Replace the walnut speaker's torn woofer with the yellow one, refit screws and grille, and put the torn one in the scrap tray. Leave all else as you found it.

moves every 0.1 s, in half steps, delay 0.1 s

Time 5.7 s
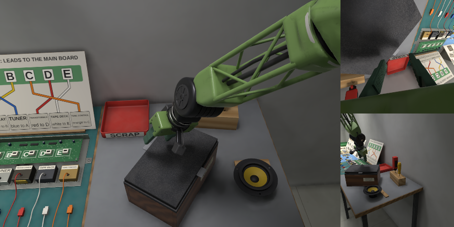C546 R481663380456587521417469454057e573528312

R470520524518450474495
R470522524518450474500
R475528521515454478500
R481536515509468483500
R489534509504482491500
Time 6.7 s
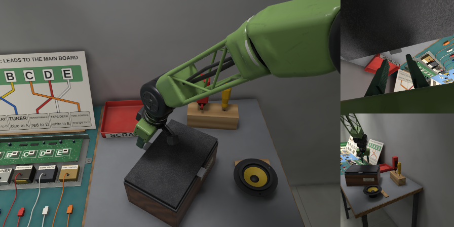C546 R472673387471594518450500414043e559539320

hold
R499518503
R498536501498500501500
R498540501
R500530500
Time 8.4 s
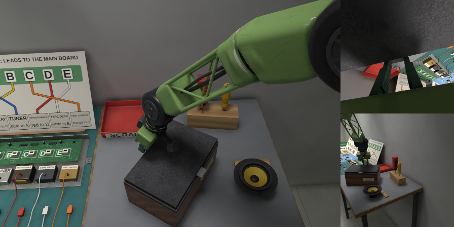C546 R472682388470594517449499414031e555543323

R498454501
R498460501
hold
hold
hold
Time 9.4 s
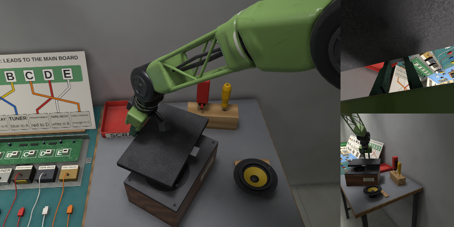C546 R464669396470594514457500410031e556542324

R424492570500482500500
R426498569501484502500
R426502569501484502500
R426510569500484500500
R428522568500482500500
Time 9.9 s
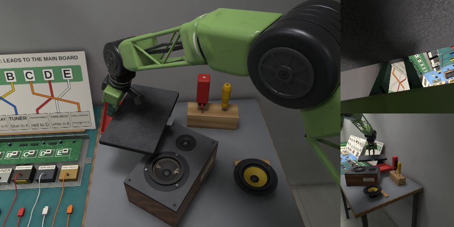C546 R443668415469595508473499404031e544560338

R431538561501480502500
R439552555501480502500
R449570544501480502500
R461586533501480502500
R478594517501482502500
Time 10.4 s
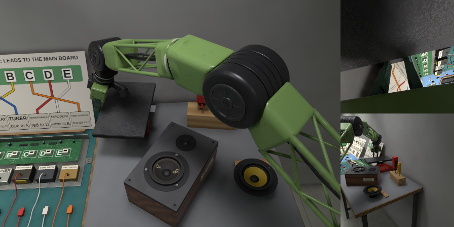C546 R426683430468595502493499400031e530588353

R490592508501484502500
R497574504
R501552502500498500500
R502524499
R502508499500500500513
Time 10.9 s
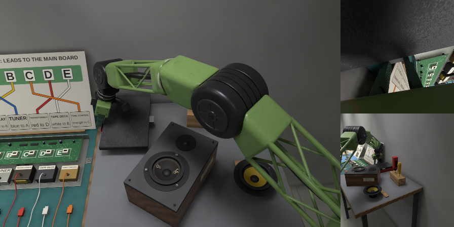C546 R424702432466594499502500400031e526603359

hold
hold
hold
hold
hold
R500470500
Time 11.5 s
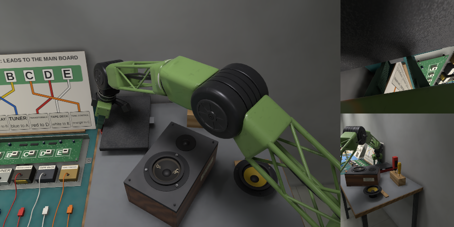C546 R424703432466594499502500400044e525603359

R504442500499504498500
R524444502493522492500
R542468506486542483503
R554484506484554479500
R556488505486556478500
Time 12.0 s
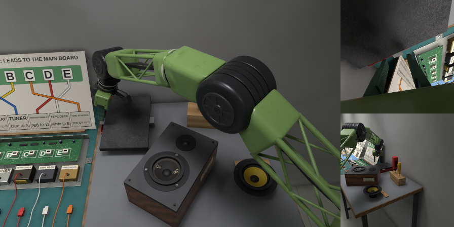C546 R431692432474597499480493402047e528598358

R556490505488556479500
R554494506488556479503
R555492504490556478500
R556494506494556476500
R555492504496556477500
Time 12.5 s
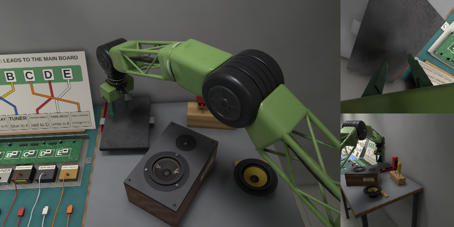C546 R446690434493600497430493429050e531595358

R554492506499556478503
R554492506501558477500
R556492505503558477500
R556490505505556476500
R556488506507556476503
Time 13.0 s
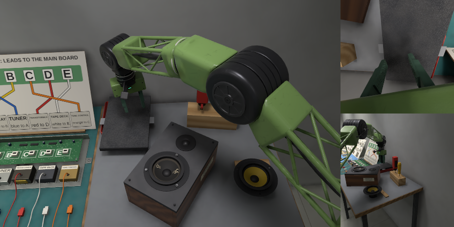C546 R462687435512599497403511476053e533593359

R554492506510556476500
R556490505512554477500
R556488506514554476500
R553488505517554477504
R553490505518552479500
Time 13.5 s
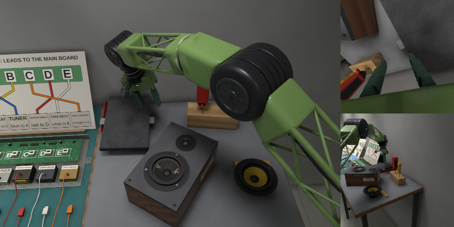C546 R477684437532595496410531531059e535592360

R556488505520552478500
R554488506523552476500
R553488505525552475503
R554488506526550476500
R557488507529548477500
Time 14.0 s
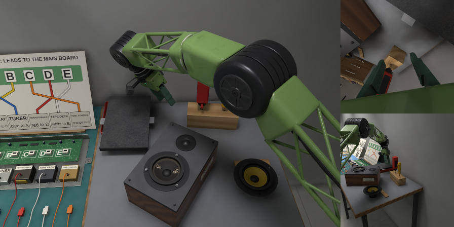C546 R492681438549587495445536576063e537591362

R556488506530546476500
R553488505532546475503
R551488506533544477500
R551486506533542477500
R544488505531536478500
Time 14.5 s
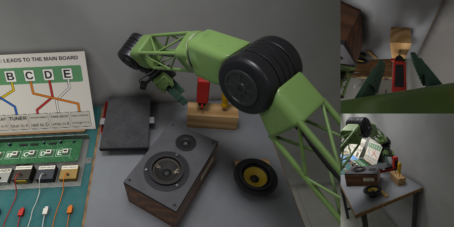C546 R508678440565576494491515598066e540590363

R534494504525528484500
R519494501515514489500
R507496501
R500502500500500500500
hold
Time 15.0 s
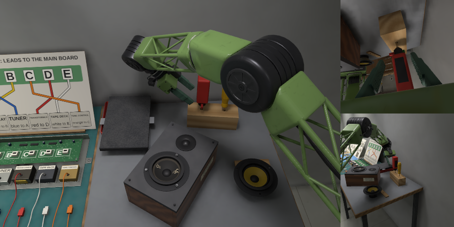C546 R514676440571570494509500600066e541590364

R503502501
R517520497
R535536497
R545542498
R542542502
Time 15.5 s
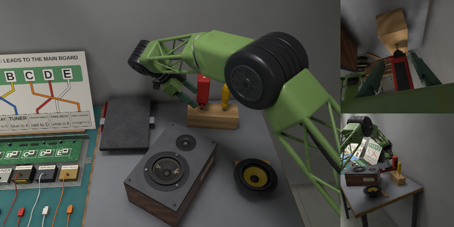C546 R519681440571570494509500600066e542589365

R527528512
R513512523
R505504518
R501496506
R498466492501500502500
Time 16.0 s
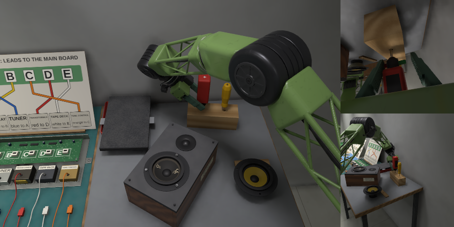C546 R525687443571570493509500600066e545590368

R495440482500500509500
R496446484502500529500
R497468495504500548500
R497484499504500557500
R495492498504500560497
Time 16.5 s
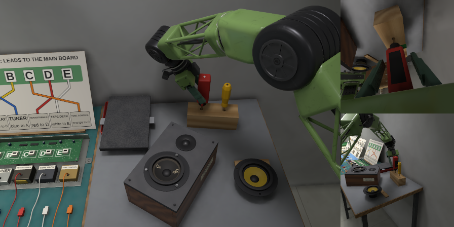C546 R524676441551586495509500600066e554574362

R496496500504500560500
R497498502504502557497
R494500501505502545500
R496502500503500535500
R497500499502500520500
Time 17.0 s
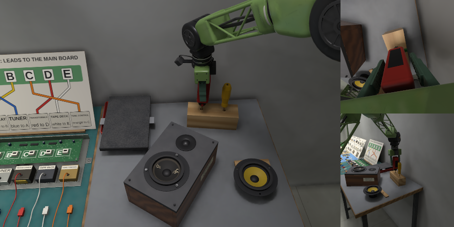C546 R522675441506600499509500600062e572556357

R501500502499500507500
hold
R500500500
hold
hold
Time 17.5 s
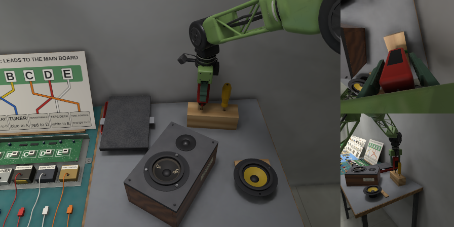C546 R522675441500600500509500600062e576554357

R500502500500500500460
R500500500500500500460
R500500500500500500460
R500500500500500500460
R500500500500500500460
R500500500500500500490
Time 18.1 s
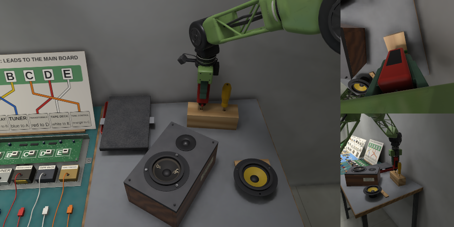C546 R522675441500600500509500600042e576554357

R500500500500500500490
R500500500500500500490
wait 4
R500472500
R500442500
R500420500
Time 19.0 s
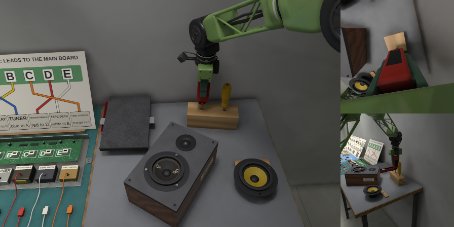C546 R522671441500600499509501600042e576553356

R499414498
R497408495
R497402486
R488412466
R478426441
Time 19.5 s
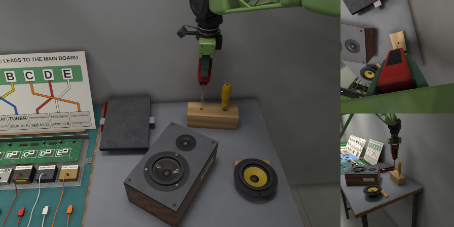C546 R521647438500600500509500600042e580545348

R470446421
R465464409
R463478406
R464486403500500500500
R463494401
